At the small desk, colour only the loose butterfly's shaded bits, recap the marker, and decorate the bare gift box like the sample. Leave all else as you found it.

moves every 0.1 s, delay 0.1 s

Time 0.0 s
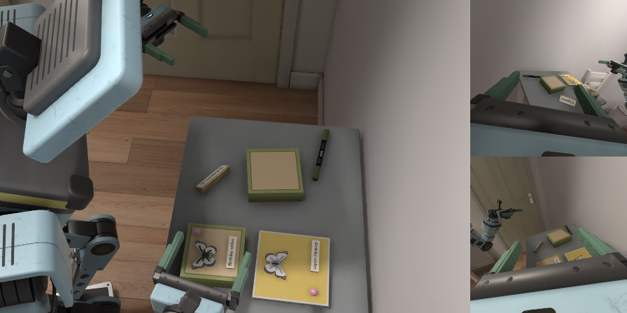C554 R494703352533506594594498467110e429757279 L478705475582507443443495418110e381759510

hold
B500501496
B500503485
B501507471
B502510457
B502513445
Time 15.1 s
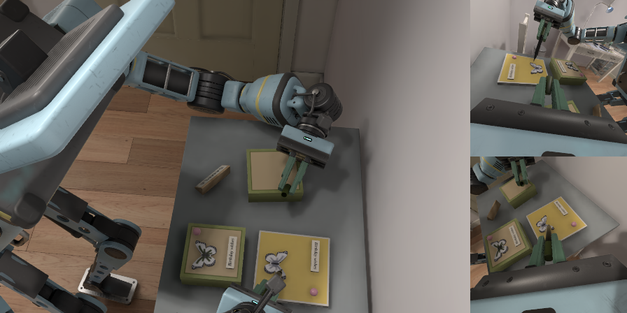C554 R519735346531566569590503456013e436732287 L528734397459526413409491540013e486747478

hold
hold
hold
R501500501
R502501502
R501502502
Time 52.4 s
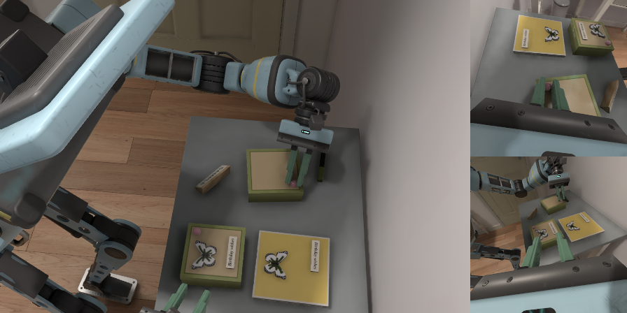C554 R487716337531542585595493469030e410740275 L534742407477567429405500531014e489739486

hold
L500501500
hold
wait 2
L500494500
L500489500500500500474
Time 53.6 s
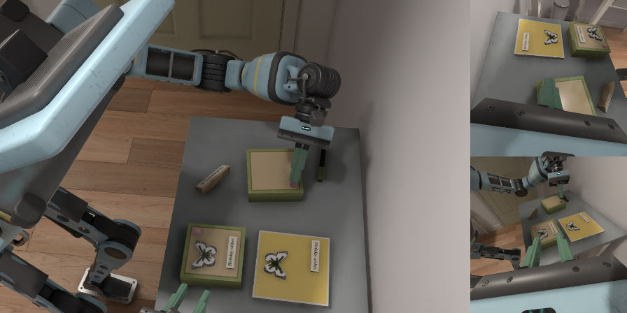C554 R487716337531542585595493469030e410740275 L534739407477567429405500531000e490737486

L500504500
L500505500
L500505500
L500503500
L500503500
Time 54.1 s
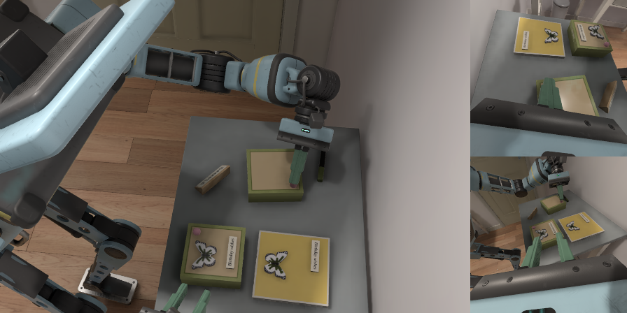C554 R486716337531542585595493469030e410740275 L534740407477567429405501531000e489738486

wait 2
L500495499
L501488496501499500527
L504489485500498500500
L507497474500496500500
L509504464499495500500
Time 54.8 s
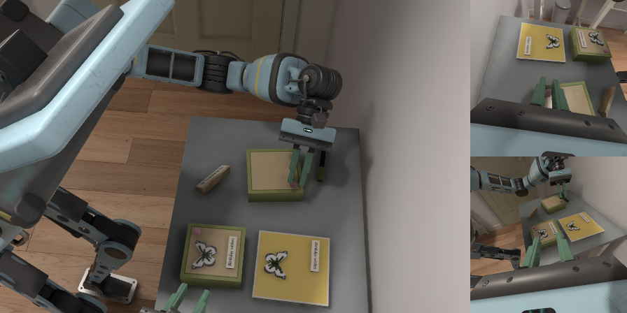C554 R486716337531542585595493469030e410740275 L535737403478567429404500529021e491737484

L511506459499494500500
L511507456499494500500
L511507457499494500500
L511507460499494500500
L510506465499494500500
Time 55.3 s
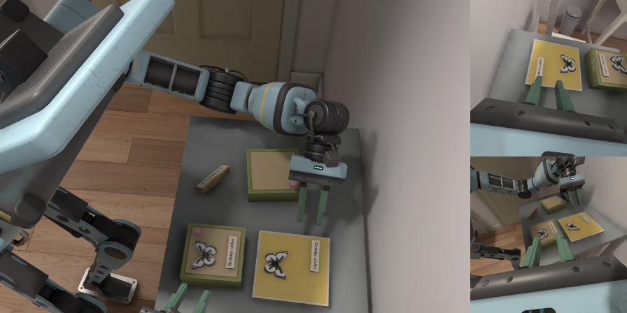C554 R487716337531542585595493469030e410740275 L540741380485566426402500519027e495736469

L508504474499495500500
L505503482499497500500
L503501491
hold
hold
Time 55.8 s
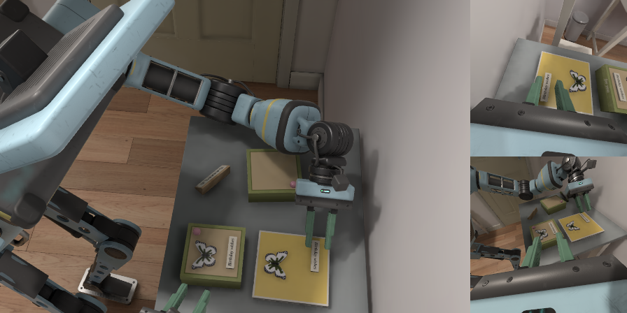C554 R487716337531542585595493469030e410740275 L543742369489565424401500514027e496735460

L499500500
L499502500
L499509497e496507496
L499515494500499500500
L499514494
L500510497
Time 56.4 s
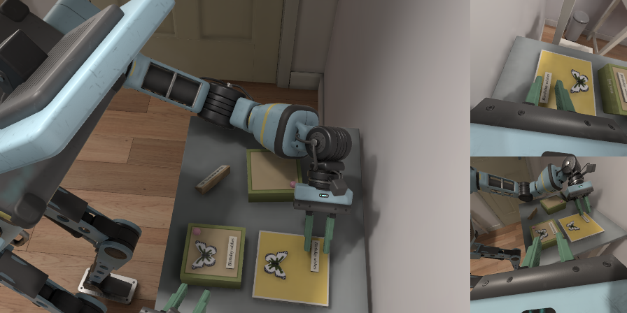C554 R487716337531542585595493469030e410740275 L543746368490565424401500513027e494738459

L500508499
L500507500
hold
hold
L500501500500500500482
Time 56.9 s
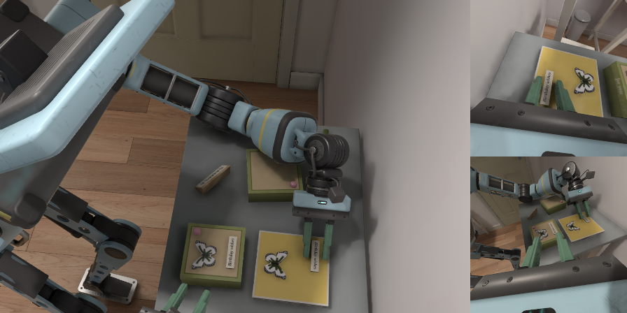C554 R486716337531542585595493469030e410740275 L543749367490564424401500513027e494739459

hold
hold
hold
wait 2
L499501500500500498500
L499501500500500495500
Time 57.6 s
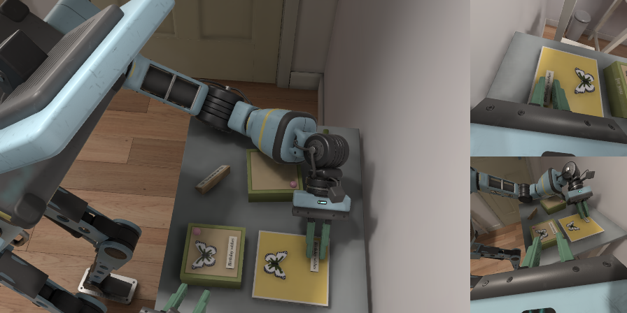C554 R487716337531542585595493469030e410740275 L543749367491564424401500513015e494739459

L499501500499500493500
L499503503499500494500
L499506505500500497500
L502501503500500501500 B500500500
hold
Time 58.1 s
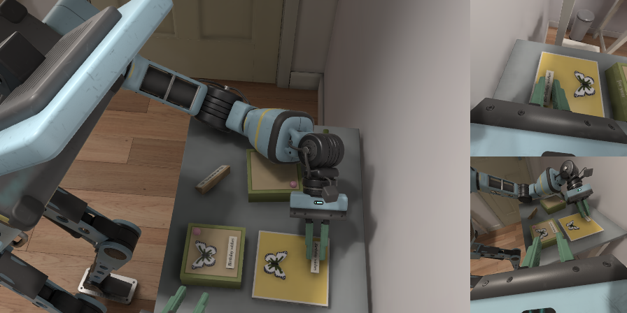C554 R486716336531541586595493469030e410740275 L543747366496564423401509513015e493740460

hold
L501502501
hold
L501500500e502497504
Le504493507
L501499501e505491509
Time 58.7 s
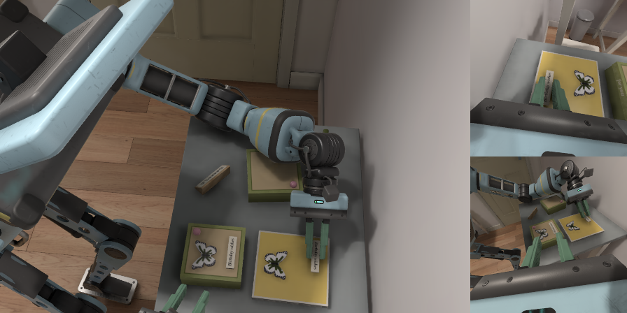C554 R486716336531542585595493469030e410740275 L543747366495564424401508513015e494739460

Le503493507
hold
hold
hold
hold
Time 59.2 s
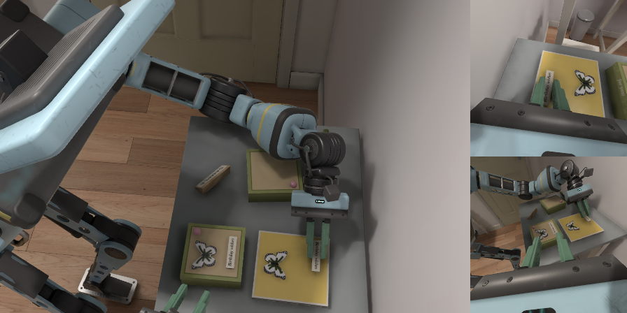C554 R487716336531542585595493469030e410740275 L543747366495564423401508513015e495736463

L499490502500500504500
L498480507501500507500
L491478519501499506500
L483483531500498503500
L478486540500497501500
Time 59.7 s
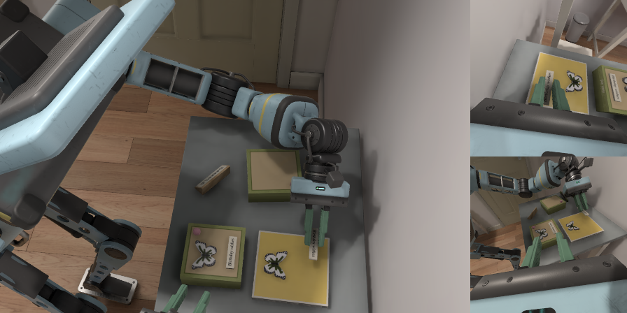C554 R487716336531541585595493469030e410740275 L540740372492564424401501511015e497734465

L476488544500497501500
L475493546500497500500
L475497546500497500500
L474499547500497501500
L474500547500497501500e472503547
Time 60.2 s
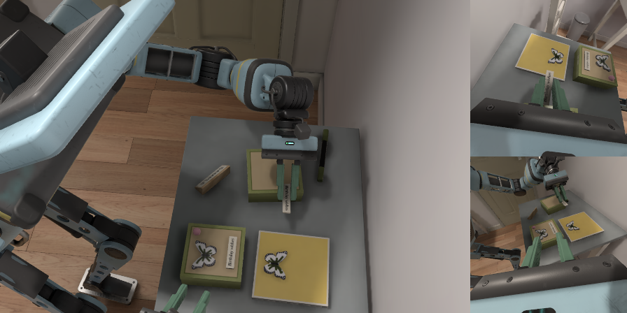C554 R486716336531541585595493469030e410740275 L528735396497564423400501504015e489737490

L475500545500497500500
L477500541500497500500
L483500532
L489500522500499501500
L494500511
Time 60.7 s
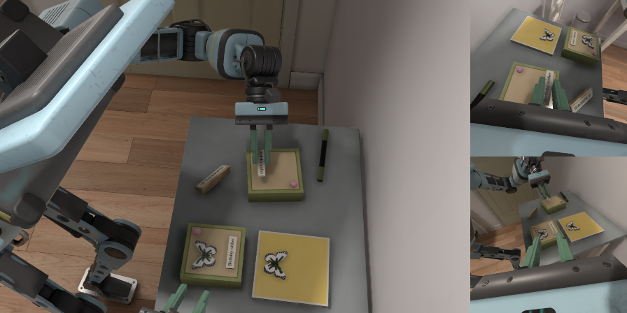C554 R486716336531541585595493469030e410740275 L517735418501564423400501499015e474736513

hold
hold
hold
L501508496500500499500
L501516493
L501516494
